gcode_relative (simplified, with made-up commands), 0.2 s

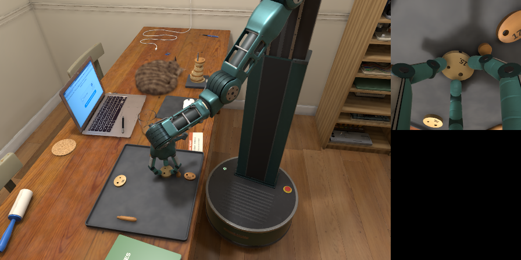R 439 -265 28, 0 0 -100, 87 49 0, 36, tips 0 -24 152, 25 14 153, -23 13 153. Base. Camera 1001 140 827, -67 -33 -67, -42 91 -2

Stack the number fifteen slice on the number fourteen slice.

G91 G1 X0.3 Y-0.6 Z6.5 A0.0 B0.0 C0.0 S21.5
